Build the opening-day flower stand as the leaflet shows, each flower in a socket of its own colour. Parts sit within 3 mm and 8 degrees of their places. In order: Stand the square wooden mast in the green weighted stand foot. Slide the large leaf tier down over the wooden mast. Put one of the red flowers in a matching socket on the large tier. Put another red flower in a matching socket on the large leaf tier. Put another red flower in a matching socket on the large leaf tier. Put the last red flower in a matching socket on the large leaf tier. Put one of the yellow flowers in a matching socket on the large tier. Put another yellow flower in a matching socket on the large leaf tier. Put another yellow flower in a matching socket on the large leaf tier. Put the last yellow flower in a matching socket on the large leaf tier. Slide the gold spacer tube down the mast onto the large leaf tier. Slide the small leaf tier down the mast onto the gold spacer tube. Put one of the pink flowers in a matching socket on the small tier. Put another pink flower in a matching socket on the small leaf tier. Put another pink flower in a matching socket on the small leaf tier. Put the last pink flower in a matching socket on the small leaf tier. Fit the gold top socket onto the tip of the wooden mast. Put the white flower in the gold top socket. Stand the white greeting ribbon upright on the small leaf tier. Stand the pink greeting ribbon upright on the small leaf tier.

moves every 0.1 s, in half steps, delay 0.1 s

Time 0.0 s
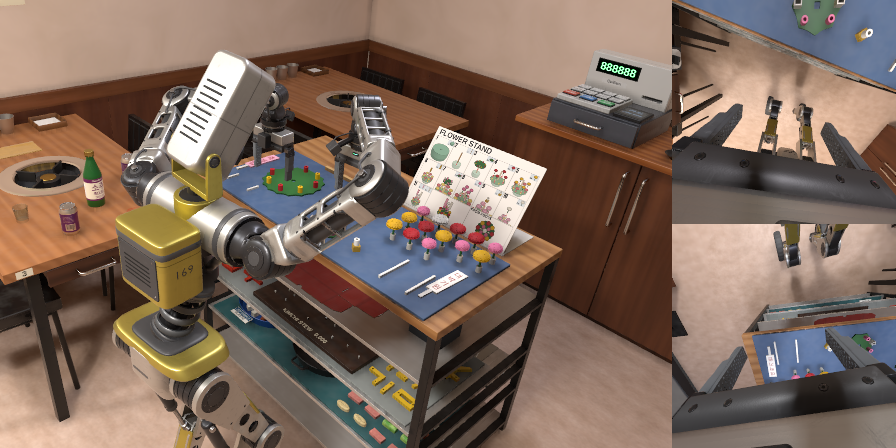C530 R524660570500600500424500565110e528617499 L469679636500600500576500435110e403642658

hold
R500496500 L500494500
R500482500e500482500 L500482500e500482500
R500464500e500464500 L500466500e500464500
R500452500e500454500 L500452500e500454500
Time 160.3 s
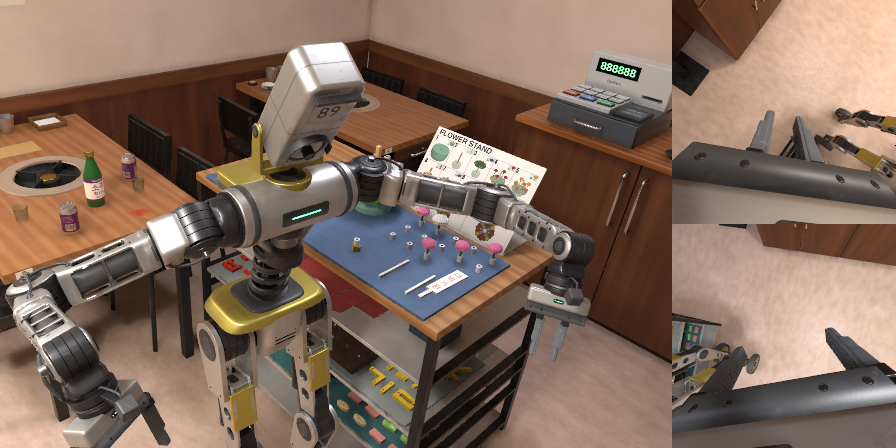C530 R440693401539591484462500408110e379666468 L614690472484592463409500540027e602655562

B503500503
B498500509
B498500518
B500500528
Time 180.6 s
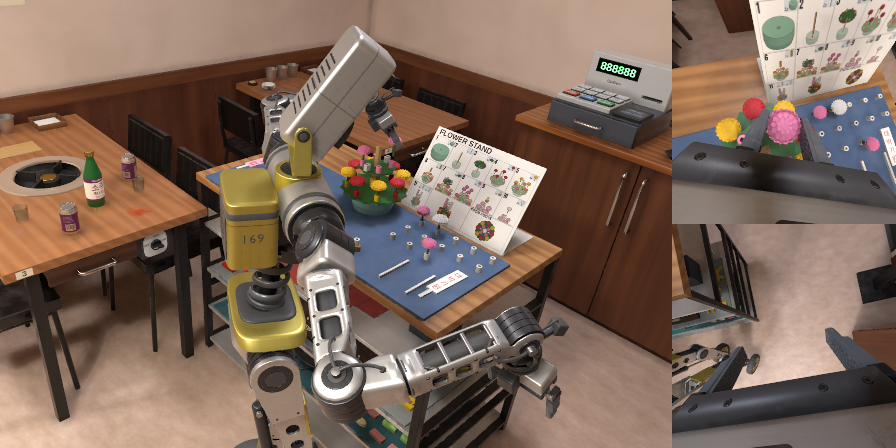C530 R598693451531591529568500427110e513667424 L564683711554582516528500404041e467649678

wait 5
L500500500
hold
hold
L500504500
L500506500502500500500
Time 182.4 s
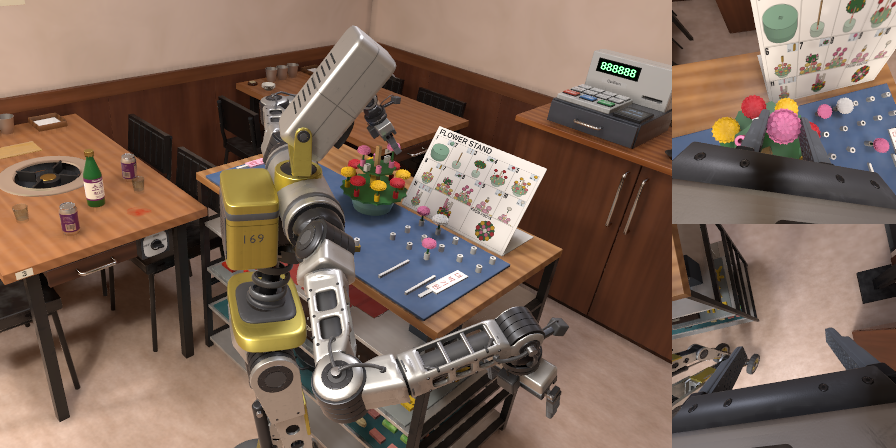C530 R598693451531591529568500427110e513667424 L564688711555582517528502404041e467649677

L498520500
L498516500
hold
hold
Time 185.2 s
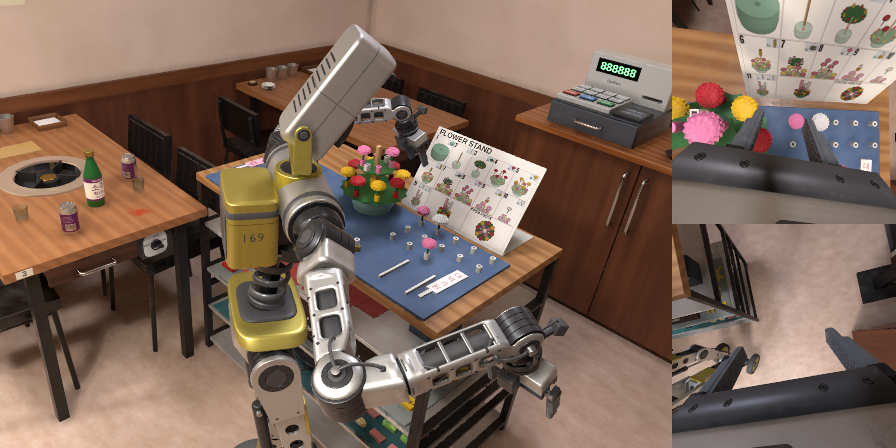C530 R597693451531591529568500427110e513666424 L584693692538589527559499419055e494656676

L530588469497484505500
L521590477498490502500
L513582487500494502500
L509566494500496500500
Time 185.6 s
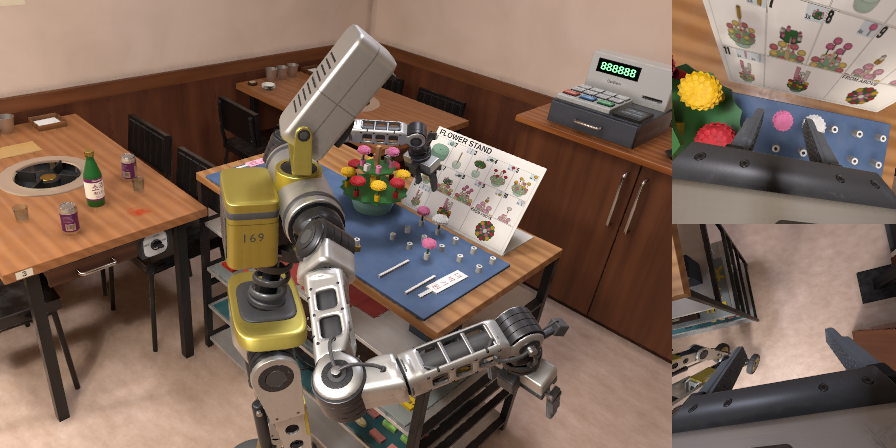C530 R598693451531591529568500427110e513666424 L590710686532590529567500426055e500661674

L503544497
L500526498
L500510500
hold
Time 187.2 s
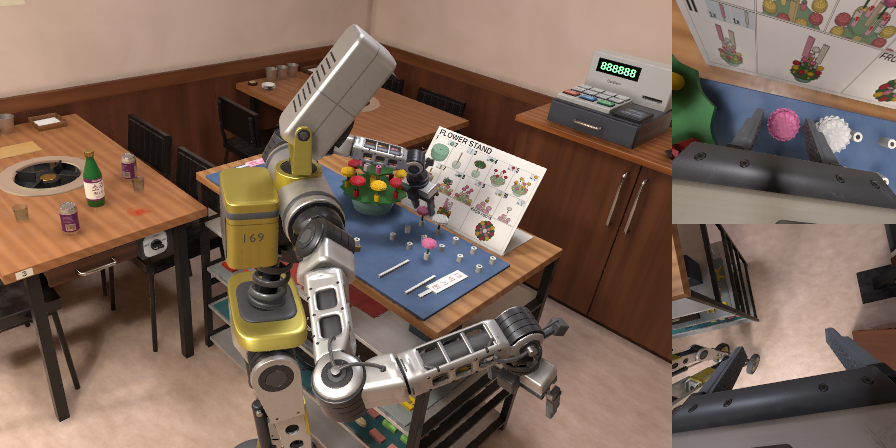C530 R598693451531591529568500427110e513666424 L591730685531591529568500427055e503667672

hold
L500500500
L500500500500500500479
hold
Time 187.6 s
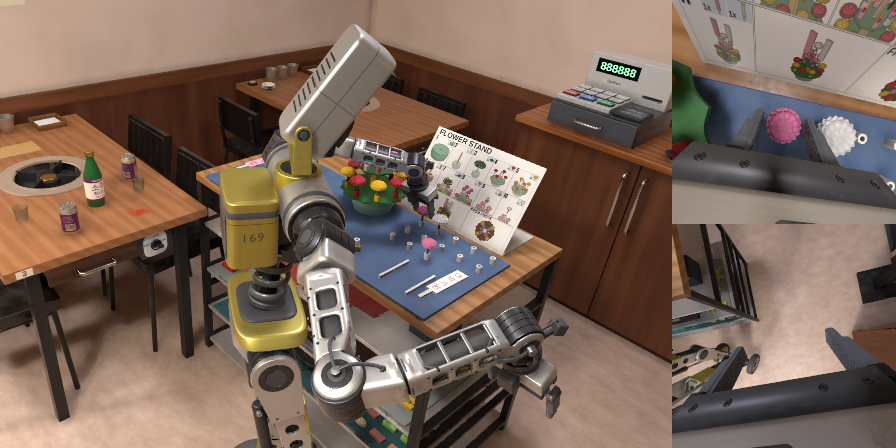C530 R598693451531591529568500427110e513666424 L591732685531591529568500427055e503668671

hold
hold
L500498500500500500490
L500490500500500500490
L500478500500500500490
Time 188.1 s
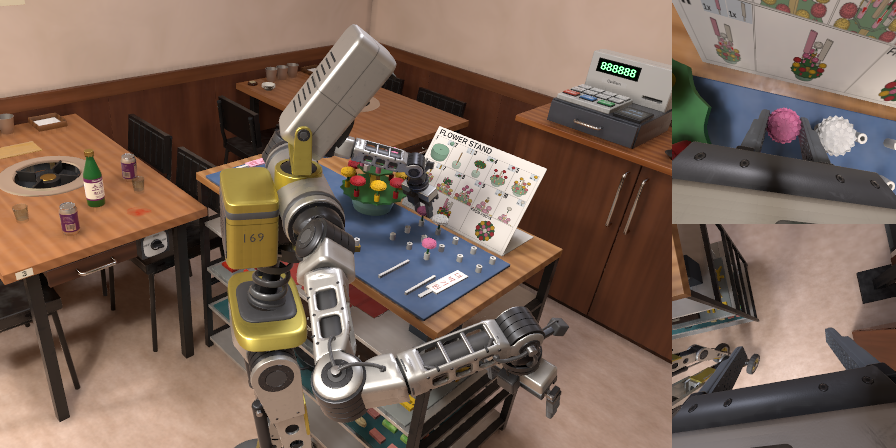C530 R598693451531591529568500427110e513666424 L591731685531591529568500427040e503668671

L500464500
L498452500
L498436502
L497422503
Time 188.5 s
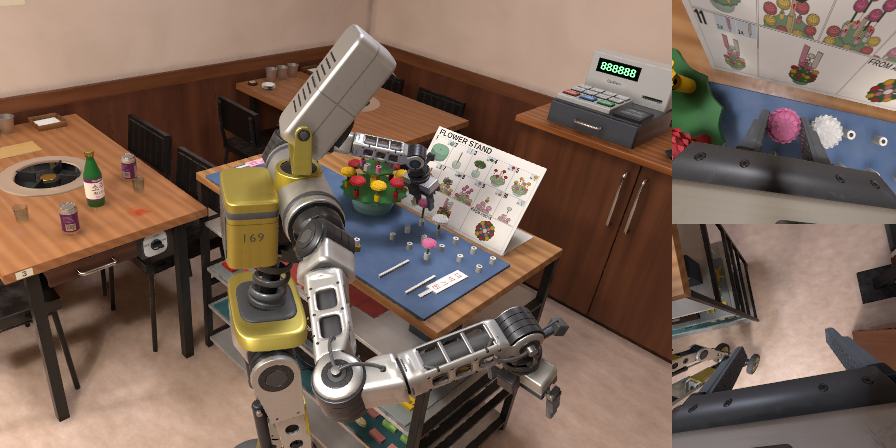C530 R598693451531591529568500427110e513666424 L591723685531591529568500427040e502666672

L492406508
L485396514
L478394521500498500500e484458512
L471398527
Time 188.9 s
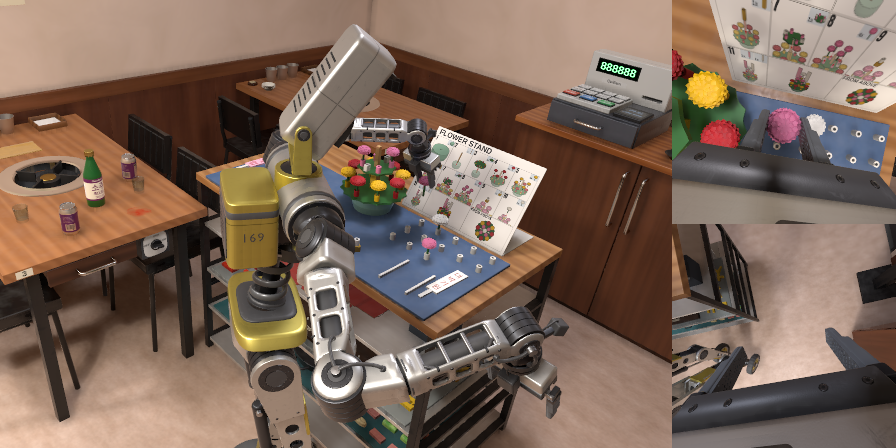C530 R598693451531591529568500427110e513666424 L588702687531591529568500427040e500660674

L463404535500498500500
L456410542500498500500
L448420551500498500500
L439430559500496500500
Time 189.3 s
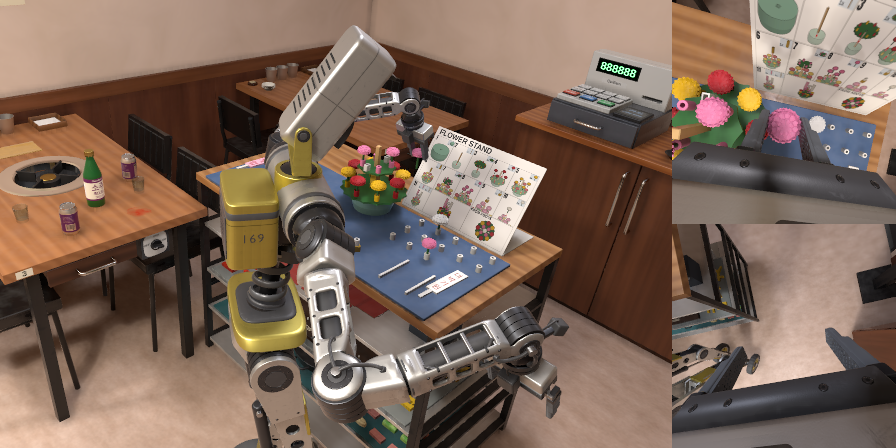C530 R598693451531591529568500427110e513666424 L580682695531591529569500428040e494653677

L432442564
L429454569500496500500
L426468574
L426482572500496500500
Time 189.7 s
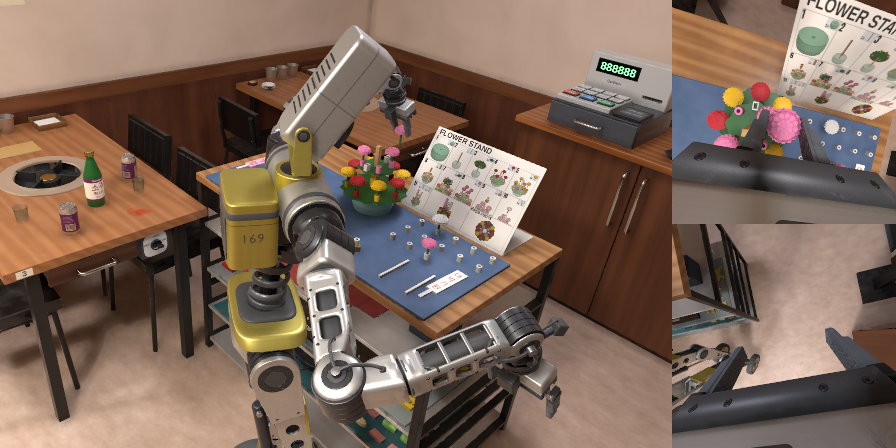C530 R598693451531591529568500427110e513666424 L565671709530591530571500429040e485649678

L432510564
L446540553
L467560534502498500500
L484566518
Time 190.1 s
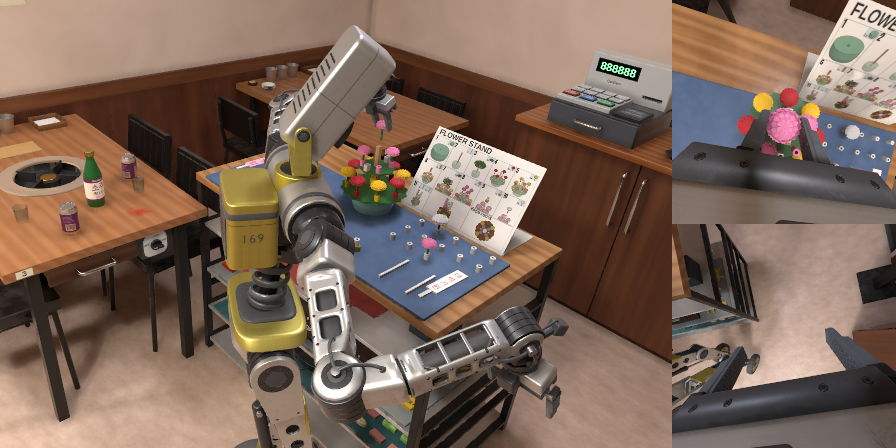C530 R597693451531591529568500427110e513666424 L552675722530591530572500431040e475649678

L493554506
L498534500
hold
L502504500
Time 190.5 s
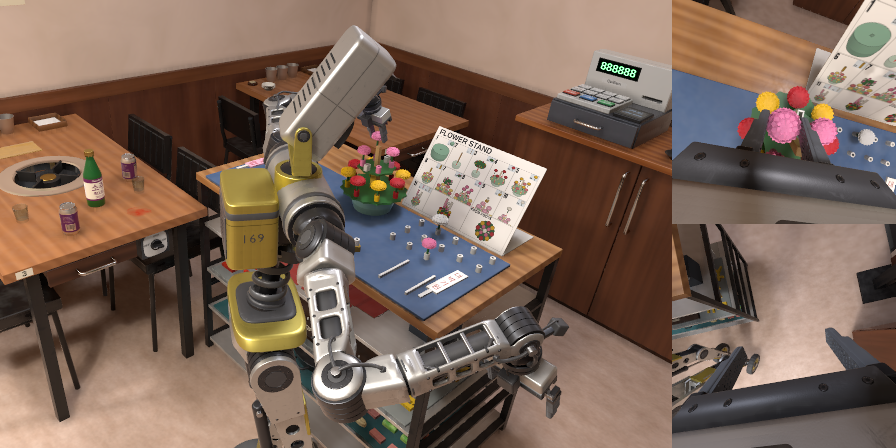C530 R598693451531591529568500427110e513666424 L551685723530590531572500431040e470649678

hold
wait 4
L500502500
L500504500498500500500
L498506500
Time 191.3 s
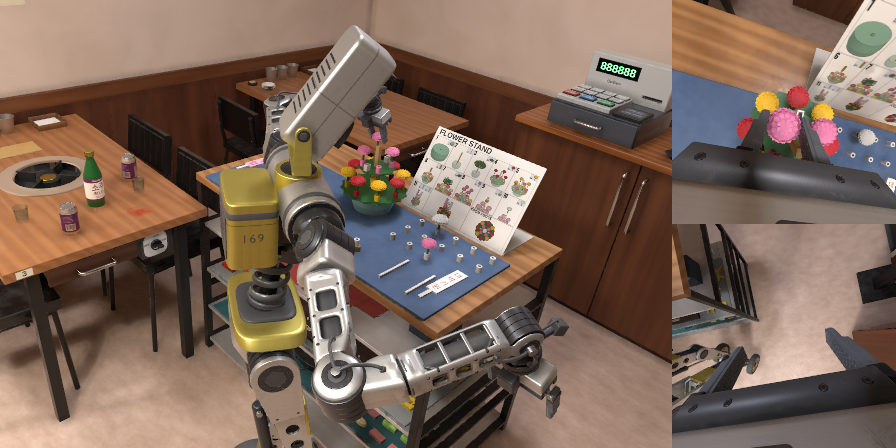C530 R598693451531591529568500427110e513666424 L551685723530590531572500431040e470649678

L500506500
L498508500
L500510500
L500510500
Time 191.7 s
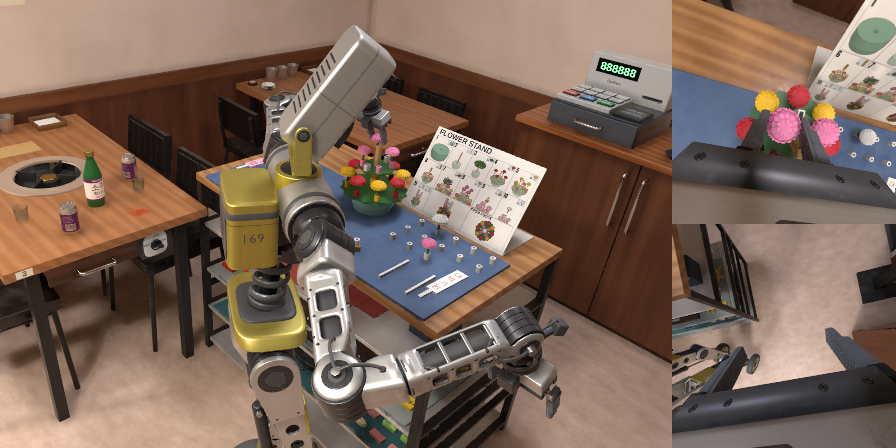C530 R598693451531591529568500427110e513666424 L551686723529591530572500431040e470649678

L500512500
L498518500
L498522500
L500520500
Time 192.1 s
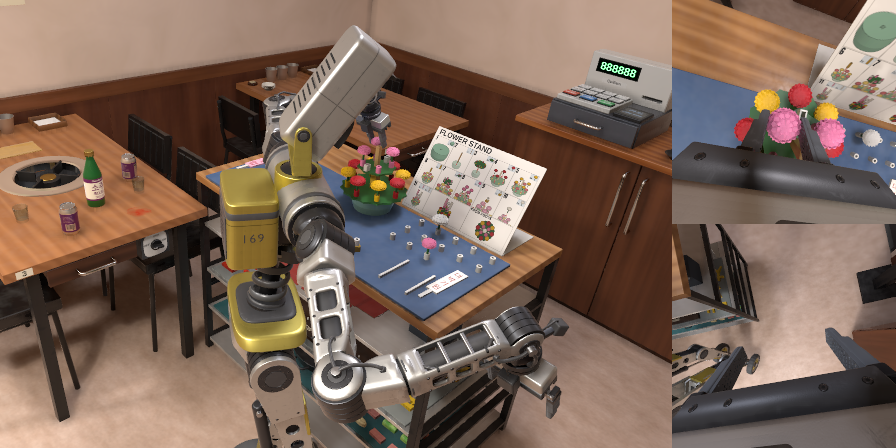C530 R598693451531591529568500427110e513666424 L551690723529591530572500431040e469650678

L500516500
hold
hold
hold
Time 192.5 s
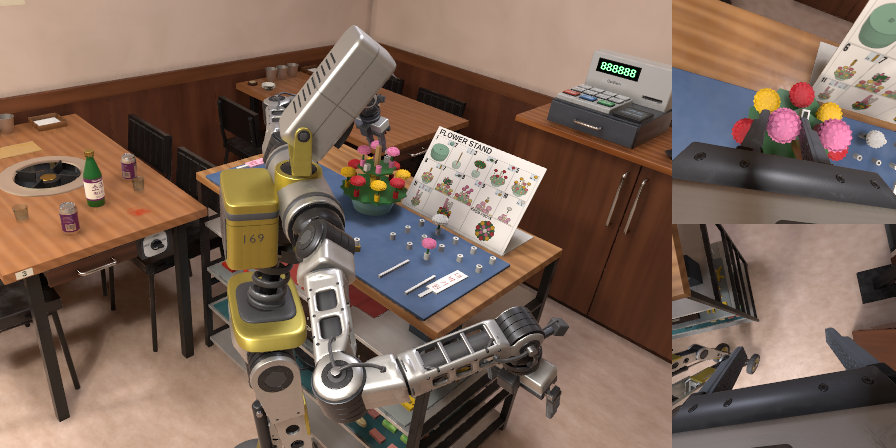C530 R598693451531591529568500427110e513666424 L551692723530591530572500431040e469650678

hold
hold
hold
L500500500
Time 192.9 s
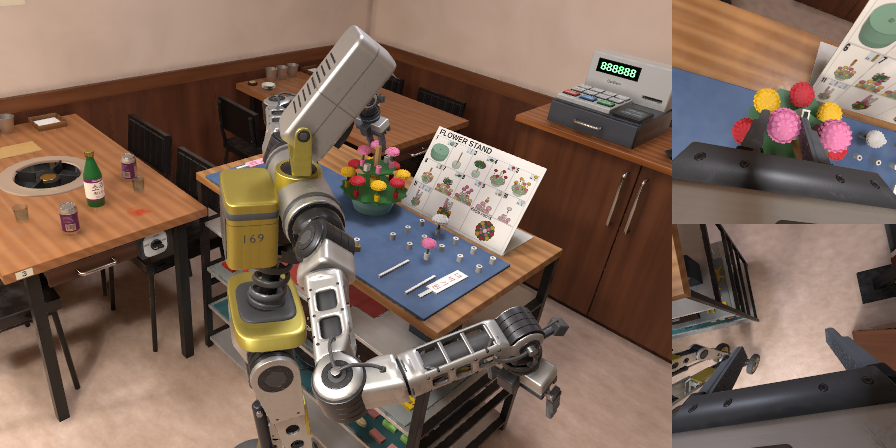C530 R598693451531591529568500427110e513666424 L551692723529591530572500431040e469650678

hold
L500500500500500500511
hold
hold
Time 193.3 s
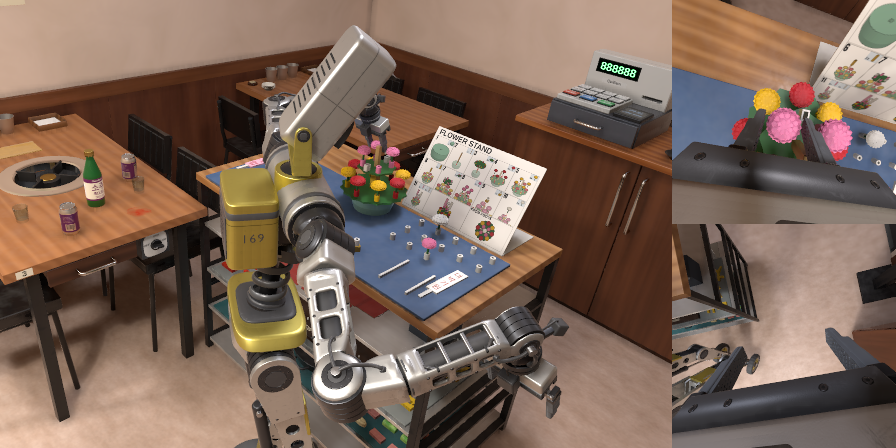C530 R598693451531591529568500427110e513666424 L551692723530591530572500431051e469650678

L498494498
L495486495
L489468488
L484450481
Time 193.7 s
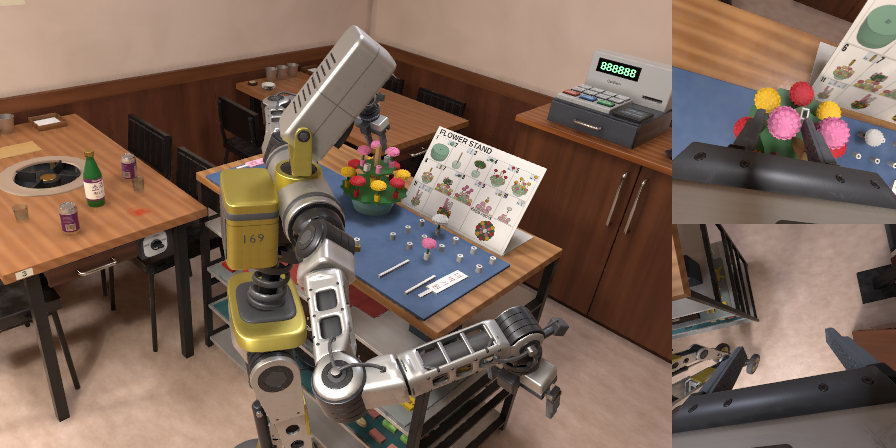C530 R598693451531591529568500427110e513666424 L550690722530591530572500431051e468649678

L485444470500502500500
L492448457500506500504
L509472439500510502500
L528502424500514500500
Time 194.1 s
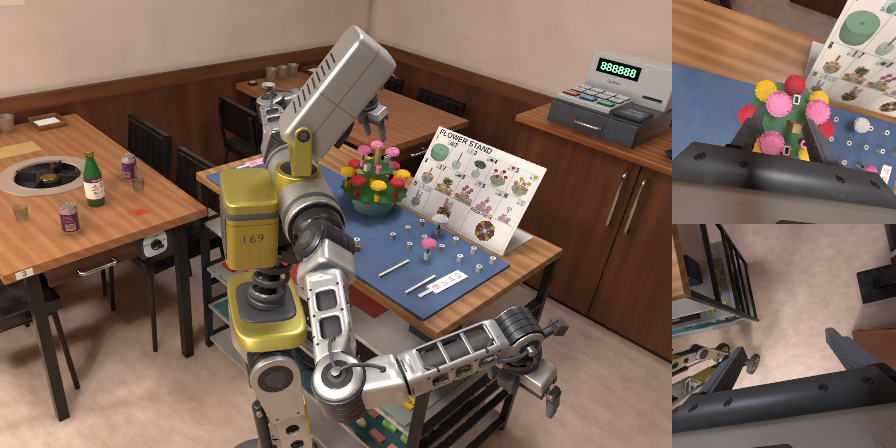C530 R597693451531591529568500427110e513666424 L548679715531590530570500429055e465648677

L543526415498516500500
L548536410498518500500
L549538407500518500500
L547538408500518500500
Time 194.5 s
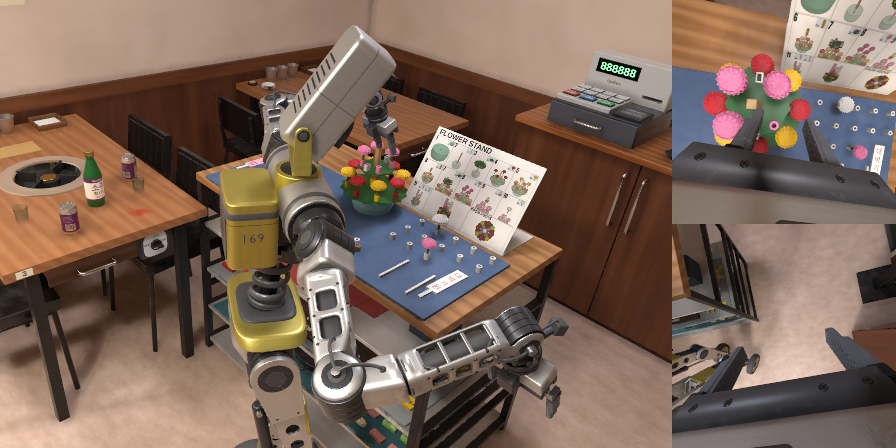C530 R598693451531591529568500427110e513666424 L556684697533591526561500421055e467649678

L550540409500518500500e538510506
L550540409500518500500e544510505
L550538409500520500500e550510503
L547538408500520500500e555520498
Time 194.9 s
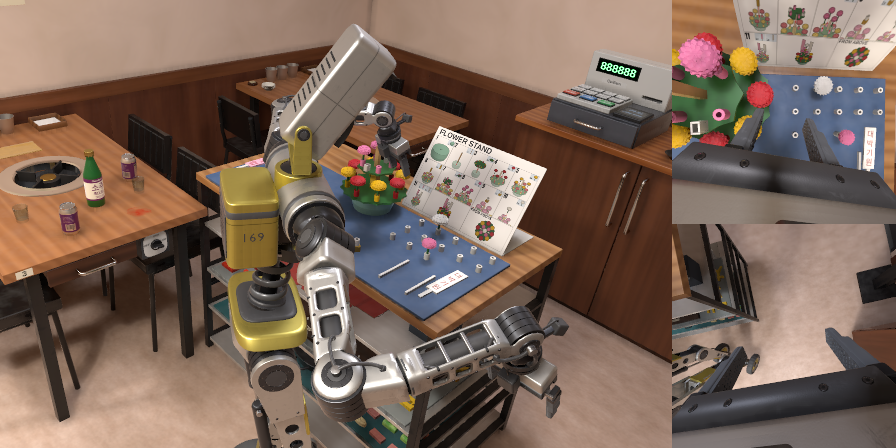C530 R598693451531591529568500427110e513666424 L567693677536591522550500414055e475651678

L547536408500518500500e559520497
L547540408498518500500
L550538409500518498500
L548540410500518500500
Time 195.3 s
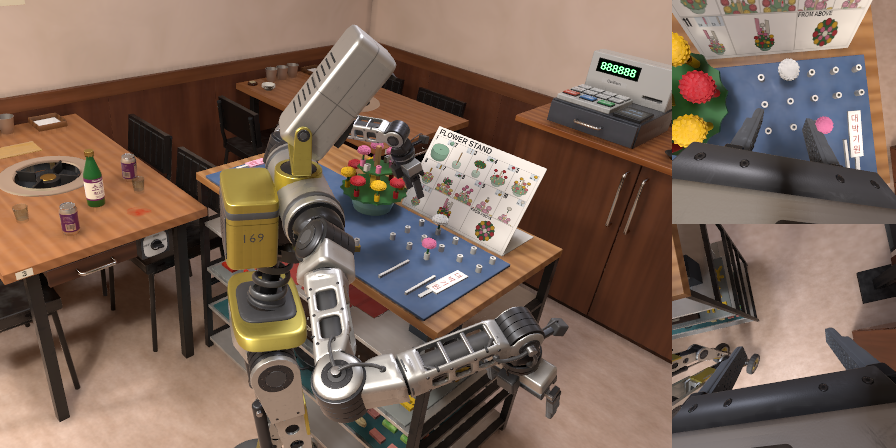C530 R597693451531591529568500427110e513666424 L577701657539591516538500408055e488655678

L546542412500518500500
L545546414500518500500
L536554431500514498500
L523560456500510498500
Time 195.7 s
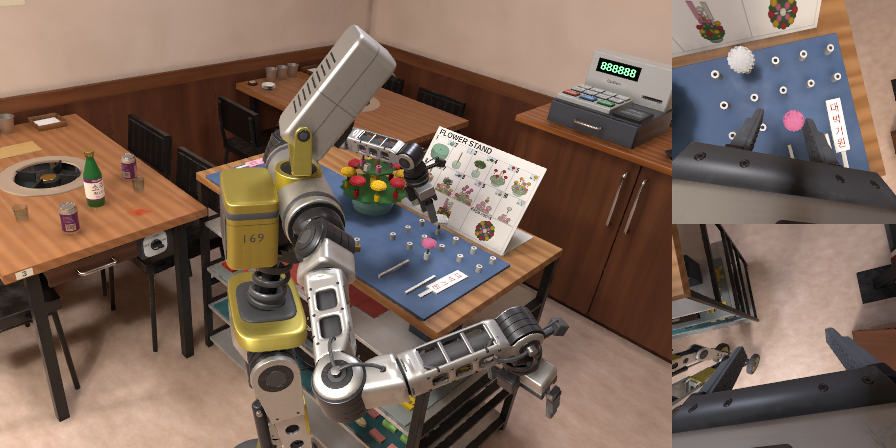C530 R598693451531591529568500427110e513666424 L587710639541591511526501403055e503661673

L511552477
L504538491500502500500
L502520498
hold
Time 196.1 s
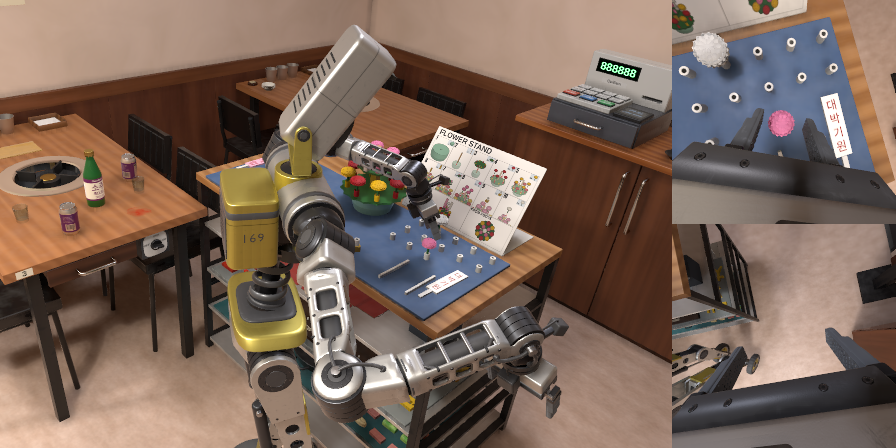C530 R598693451531591529568500427110e513666424 L589720634541590510523501403055e507667670

hold
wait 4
L498510500
L498522500
L498540500498500502500
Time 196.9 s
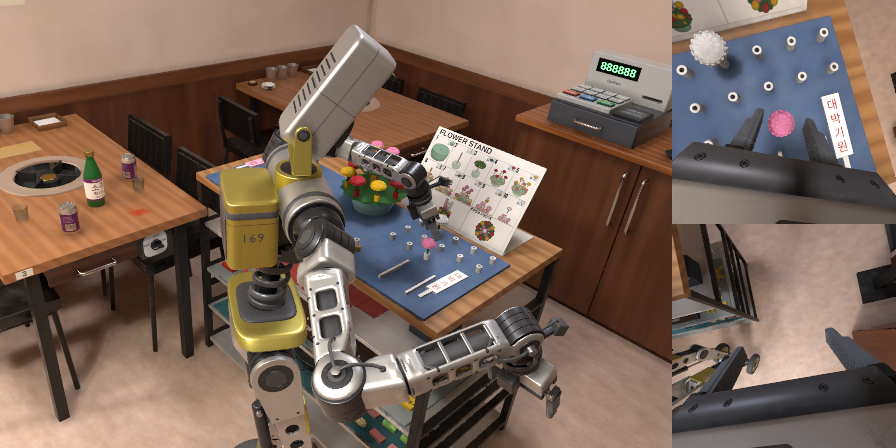C530 R598693451531591529568500427110e513666424 L589721634542590510523500403055e507667670

L498548498
L498542500e500508498
L500528500
L500512502
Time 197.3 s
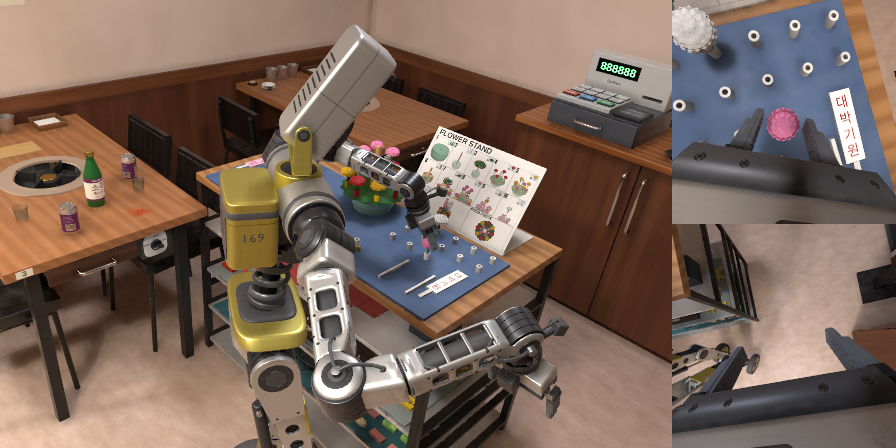C530 R598693451531591529568500427110e513666424 L588730634541591509523500403055e507670669

hold
hold
L500500500500500500479
hold
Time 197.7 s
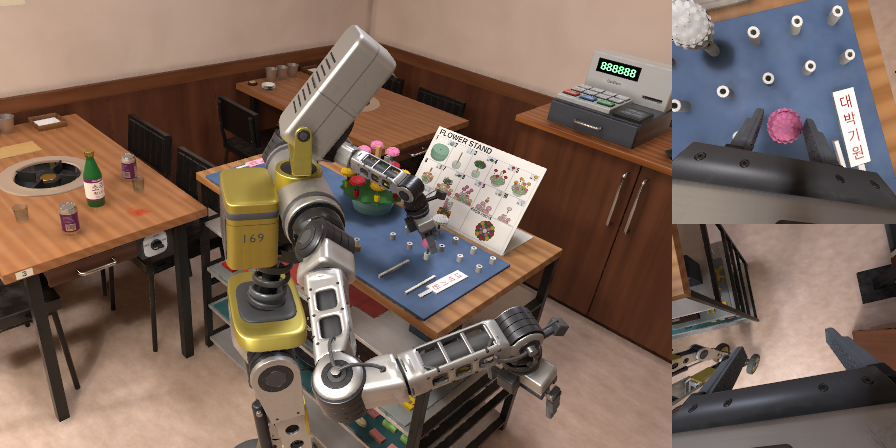C530 R598693451531591529568500427110e513666424 L588732634541591509523500403055e507670669

hold
hold
L500498498500500500490
L500490498
L500480500
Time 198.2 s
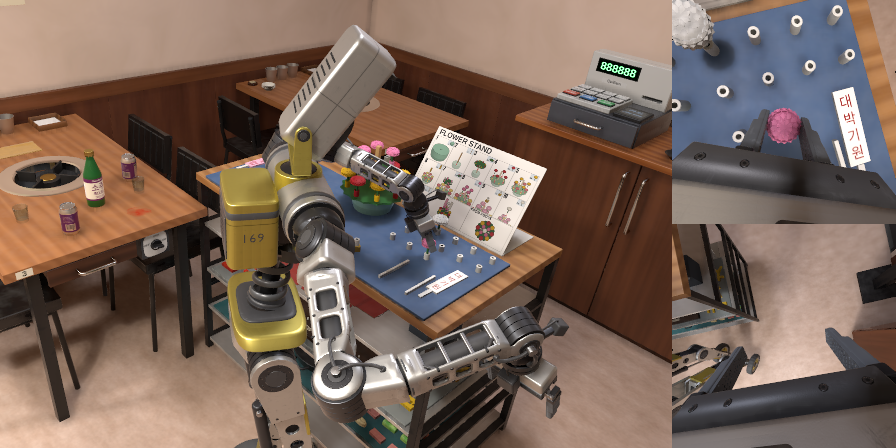C530 R598693451531591529568500427110e513666424 L588731634541591509523500403041e507670669

L500468502
L499458504500502500500
L491452516500508500500
L481450533500516500500
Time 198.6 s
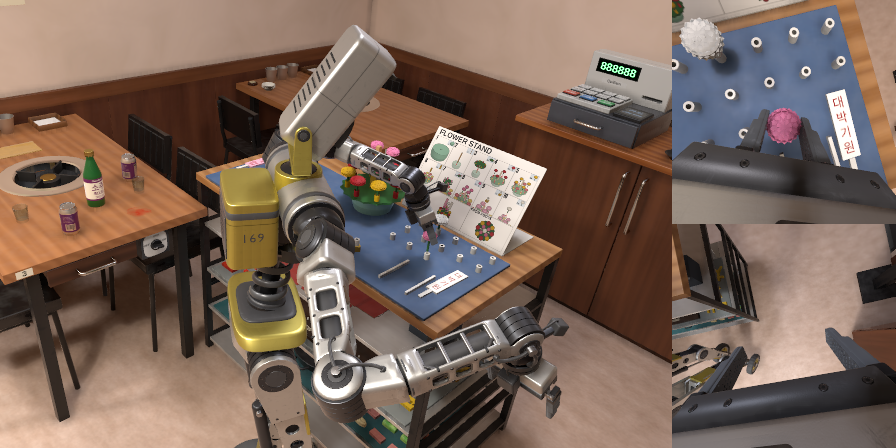C530 R598693451531591529568500427110e513666424 L588724635541591509521500402041e507668670

L469450554500524500500
L462448568500530500500
L457448575500534500500
L456448577500536500500
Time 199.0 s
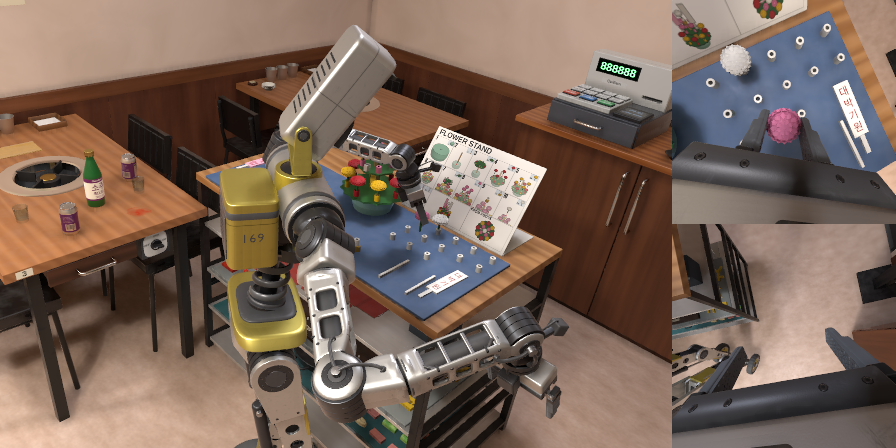C530 R598693451531591529568500427110e513666424 L581713647542591501503500400041e495661676

L456448577500536500500
L456450577500534500500
L456450577500534500500
L456448577500536500500
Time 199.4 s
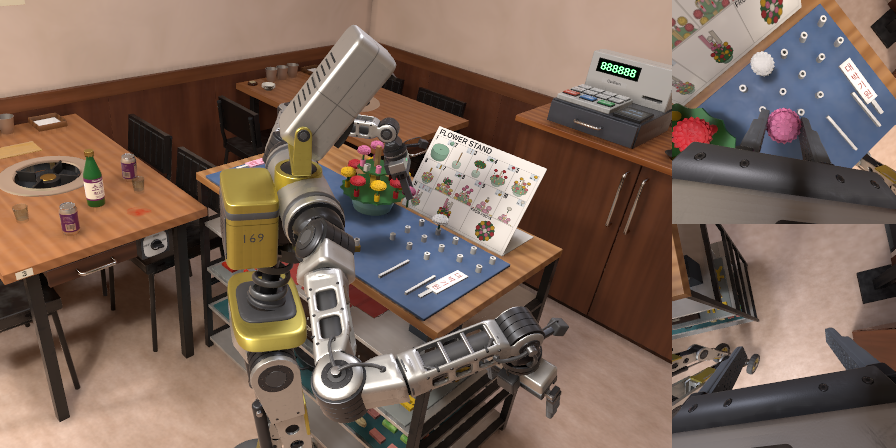C530 R598693451531591529568500427110e513666424 L572702663541591490478500403041e479654678

L455448575502536500500
L455450575502536500500
L454450578500536500500
L455450575500534500500
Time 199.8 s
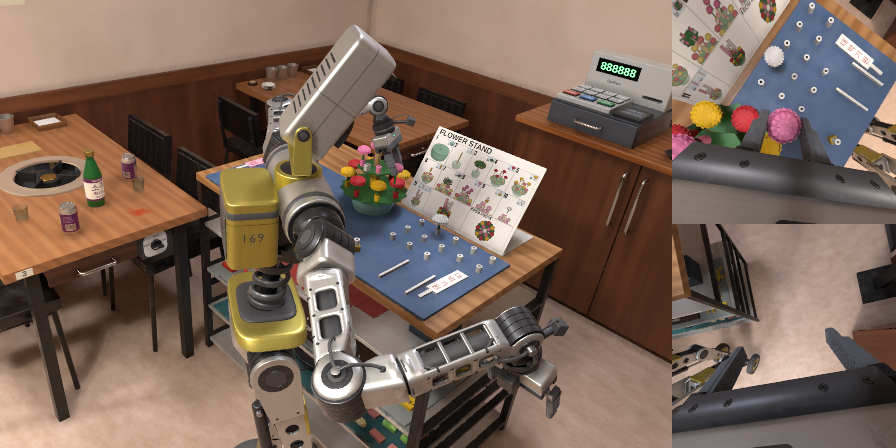C530 R597693451531591529568500427110e513666424 L562691680538590480453500412041e471650678

L458454569502532502500
L464462561502528502500
L474480547500522500500
L481500533500516500500
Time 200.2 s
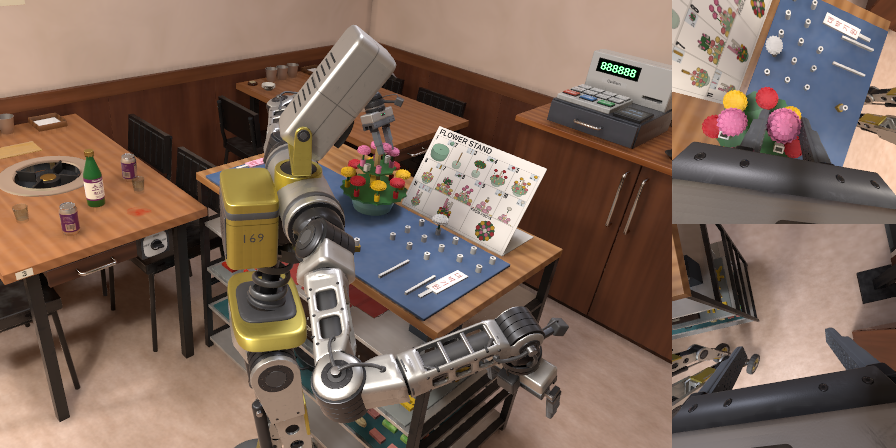C530 R598693451531591529568500427110e513666424 L553682694532590472435500424041e472650678

L489514517
L497520507
L500514500
hold
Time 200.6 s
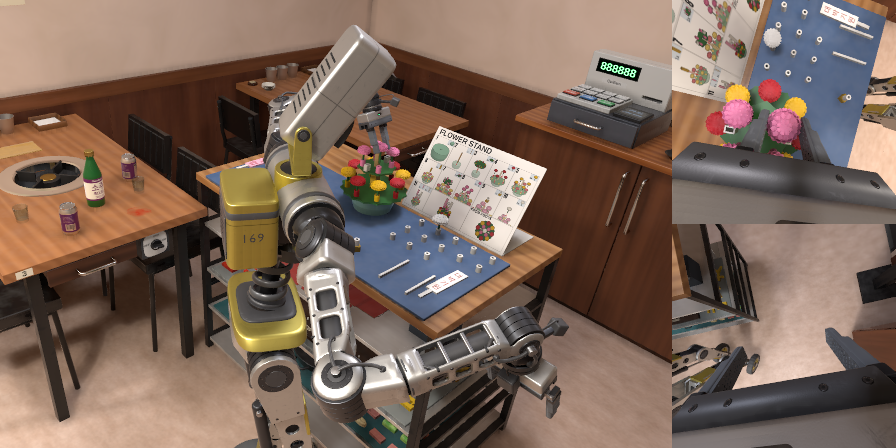C530 R598693451531591529568500427110e513666424 L552684697531590471431500428041e473650678

hold
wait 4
L500502500502500500500
L500506500
L500508500
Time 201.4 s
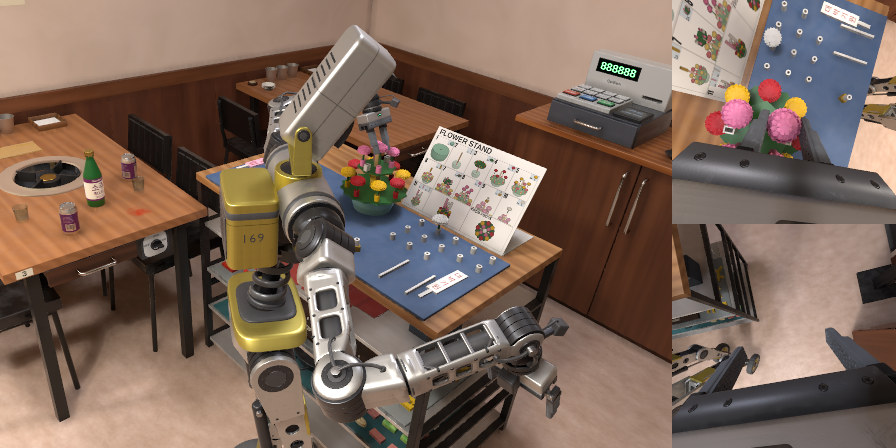C530 R598693451531591529568500427110e513666424 L552685697531591471431501428041e473650678

L500506500502500498500
L500506500
L500508500
L502512500
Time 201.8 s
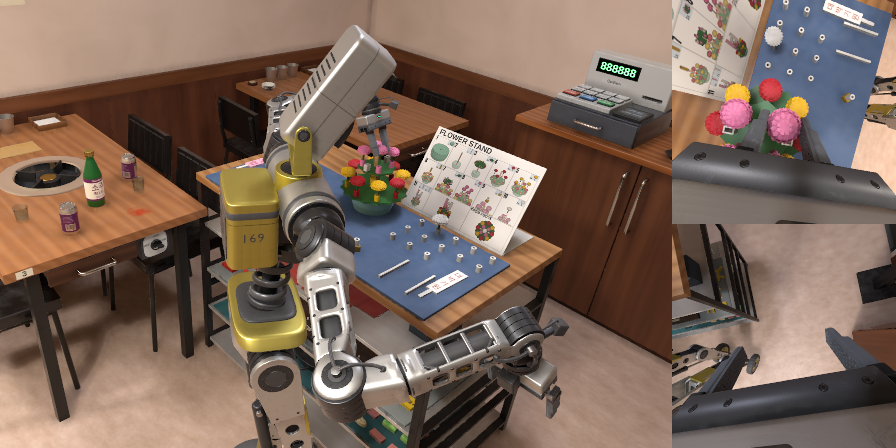C530 R597693451531591529568500427110e513666424 L551686697532591472431502428041e472650678

L500514500
L498518500
L498522500
L500520500
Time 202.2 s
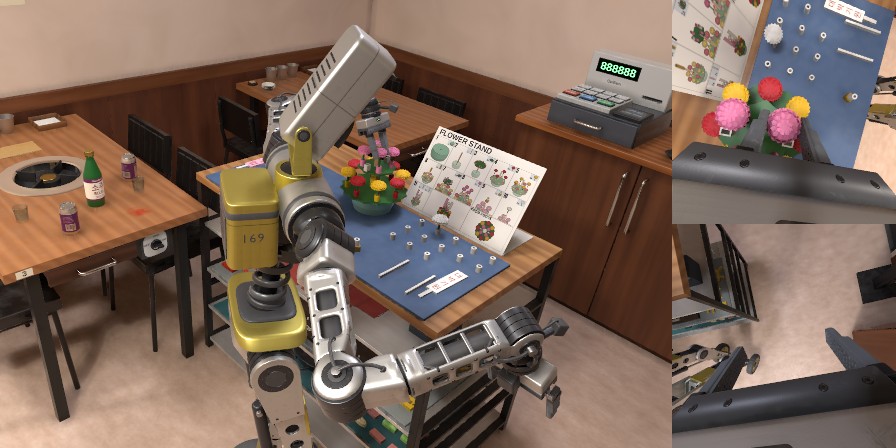C530 R598693451531591529568500427110e513666424 L551689697532591472431502428041e471650678

L500516502
L500508502
hold
hold
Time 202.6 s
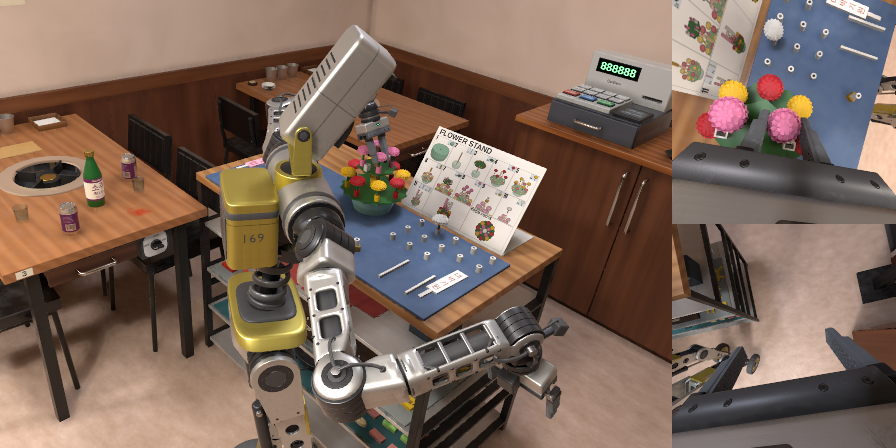C530 R598693451531591529568500427110e513666424 L552693697532591472431502428041e471650678

hold
hold
hold
L500500500500500500510
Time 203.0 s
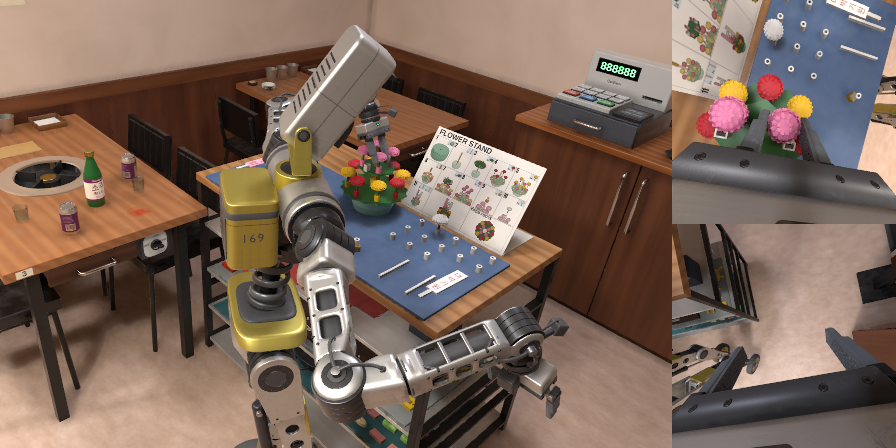C530 R598693451531591529568500427110e513666424 L552693697532591472431502428041e471650678

hold
hold
hold
hold
